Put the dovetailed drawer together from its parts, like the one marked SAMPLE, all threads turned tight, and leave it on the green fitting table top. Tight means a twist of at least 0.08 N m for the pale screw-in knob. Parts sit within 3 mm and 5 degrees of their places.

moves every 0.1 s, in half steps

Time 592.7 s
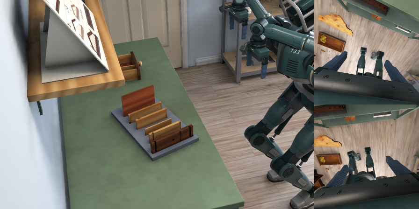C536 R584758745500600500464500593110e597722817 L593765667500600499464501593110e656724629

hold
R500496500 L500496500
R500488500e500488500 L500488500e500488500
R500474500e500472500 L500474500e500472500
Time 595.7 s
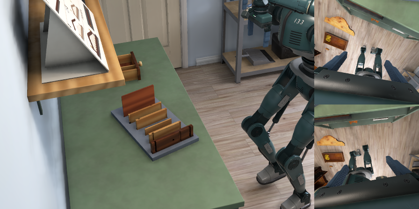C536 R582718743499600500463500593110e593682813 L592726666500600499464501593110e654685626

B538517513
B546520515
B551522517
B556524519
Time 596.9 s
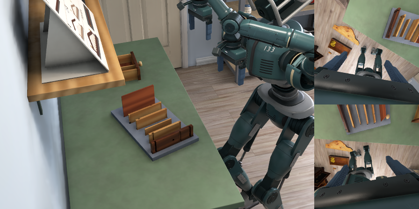C536 R530718668500600500448500585110e530682742 L553726594500600499448501586110e622685567

B546520515
B539517513
B530513511
B521509508
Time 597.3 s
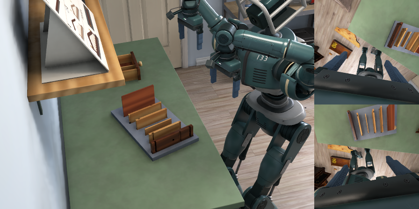C536 R519718650500600500445500583110e517682723 L545726576500600499445501583110e615685552

B512505504
hold
hold
hold
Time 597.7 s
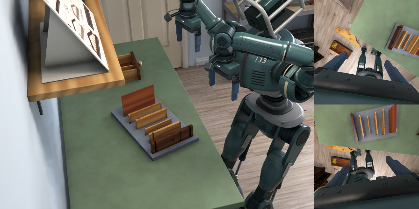C536 R518718647500600500444500583110e515682720 L544726573500600499444501583110e614685549

hold
hold
hold
hold
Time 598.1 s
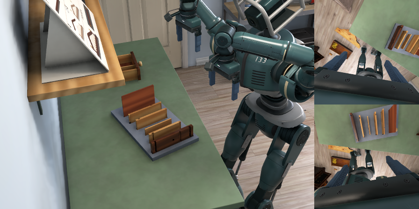C536 R518718647500600500444500583110e515682720 L544726573500600499444501583110e614685549

R485518514500514500460 L493514511501480502460
R468540529500528500460 L482532525499456503460
R451560546500542500460 L471552541498428504460e482480525
R441572557500552500460e473558559 L464562552499408505460e476472538
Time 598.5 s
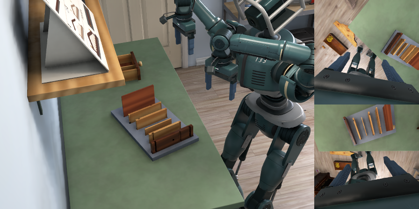C536 R512725652500600500459500591092e513687726 L541732578498600498423500564090e612683552

R436580565500558500460 L462572556500396507460e468470548
R435584563500558500467e474582561 L460574557501392509461e462470556
R435582563500558500500 L460576557502390511500e455470565
R435582563500558500500 L461574559505392511500e451474574
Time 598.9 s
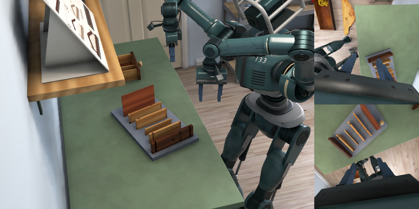C536 R499742665500600500500500600056e508703739 L533748589494600495400494493054e604677564

R437580562500558500500e492582549 L461574559505392511500e448478581
R439578561503558501500 L462572556506394513500e445490578
R438578559503556501500 L461572554507396512500e443498572
R438578559501556502500 L461572554508396514500e441504580
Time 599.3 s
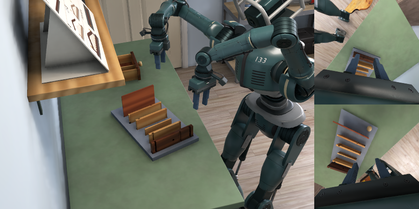C536 R487757676500600500537500593050e507718748 L526761600490599493427488433042e592674580

R439578561500556500500e512570535 L460572557508394514500e438516571
R437580562500558500500e512568530 L460574557511392514500e435530551
R439584558500554500500e513556525 L461576559512392516500e432542534
R447584551501548502500e513542518 L462574556512394516500e434548531
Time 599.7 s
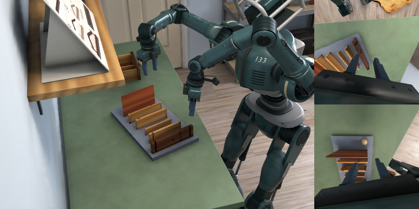C536 R472776690501600500574500567050e510731755 L516779613486598490504491401042e578680592

R461582540501536502500e510532513 L468574548511412514500e441550529
R475576525501522502500 L478574532509438511500e449548524
R487574510501510502500 L489568516504464507500e460544511
R495572503 L497556507e468538498
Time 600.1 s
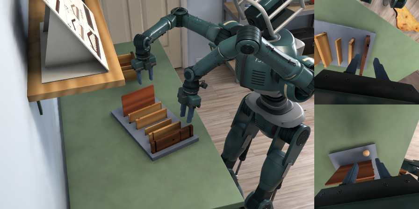C536 R466792696500600500585500552050e511736756 L511794620483598488550498414042e567690597

R498566501500502500500 L498534501
R500554500 L500514500
R500534500
hold
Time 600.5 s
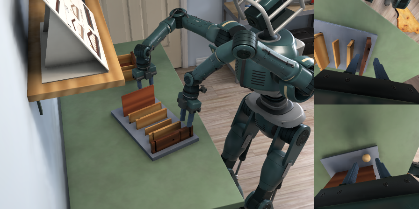C536 R466804696500600500586499551050e511737756 L511799621483598488551499414042e565693596

R502502499
hold
R500500500 L499500498
R499514498 L493518497e488518488
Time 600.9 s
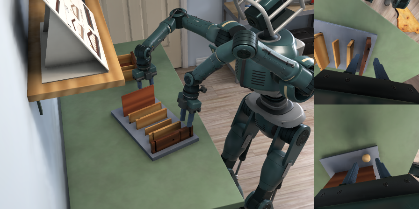C536 R466804696500600500586500552050e511737756 L511799621483598488551499414042e565693596

R501532497498498501500 L488542496501498502500e475540478
R501546497e496510498 L485564495e466558471
R500552500 L484572493e464566472
R500546500 L487564494e471562475
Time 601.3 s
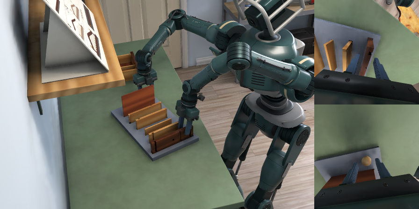C536 R466813696500600499585500552050e510738755 L508810619482598488552499414042e559704591

R500534500 L491550494e479552477
R500520500 L495530496e489532486
R500508500
hold
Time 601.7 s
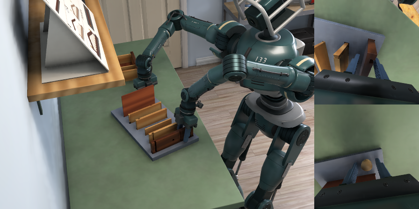C536 R466818696500600499585500552050e508738754 L507817618482598488552499414042e556711588

hold
hold
R500500500500500500460 L500500500500500500460
R500500500500500500460 L500500500500500500460
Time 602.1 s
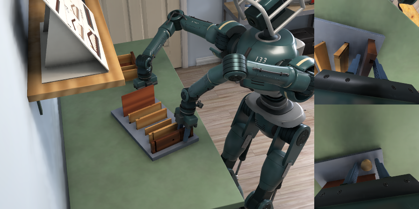C536 R466818696500600499585500552042e509738754 L507817619482598488552499414032e556711588

R500500500500500500460 L500500500500500500464
R500500500500500500462
hold
hold
R500498500
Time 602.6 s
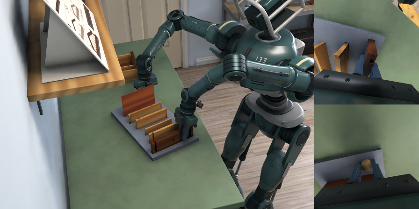C536 R466818696500600499585500552028e509738754 L507817619482598488552499414016e556711588

R500478500 L500482500e506494487
R500448500 L500460500e511490472
R502414499 L499442498e516488457
R499392498 L499436498e518494452
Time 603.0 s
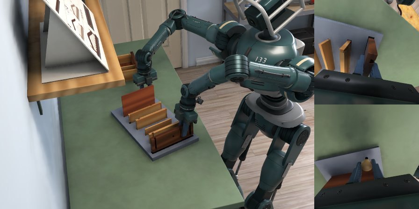C536 R466808696500600499585501552028e511738756 L507810619482598488552499414016e558709583

R499380498 L502434496504500502500e522492447
R502378499 L509440495509500506500e530482449
R508382483496488498500 L519454486522498517500e546472432
R518396461490470495500 L533472477534496526500e564474412
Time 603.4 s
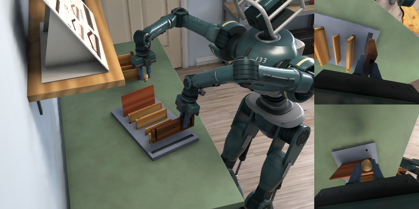C536 R467783695500600498584501555028e511736756 L509798617476597496552509415016e564706571

R532432426481446493500 L542482472544496530500e579484398
R547470396473424493500 L544484473546498530500e586500396
R555494382467414496500 L545482475548498529500e593522394
R557498379464412499500 L547482474548498529500e602548391
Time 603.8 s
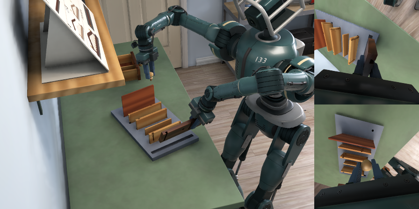C536 R476774676509598483548510587028e506731751 L518794612456586526547546425016e582706549

R559498378462412502500 L544484476542498526500
R557498379459414506500 L533486477534498521500
R557498379454416509500 L519490486520498514500
R557498379452416513500 L508496493508500505500
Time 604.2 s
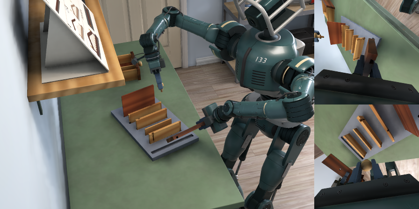C536 R488773650521591466489537592028e499728741 L525792607444569545539570441016e600719533

R557498381449420520500
R555498380445422522500e467506443
R555498380445426524500
R555498382446432526500
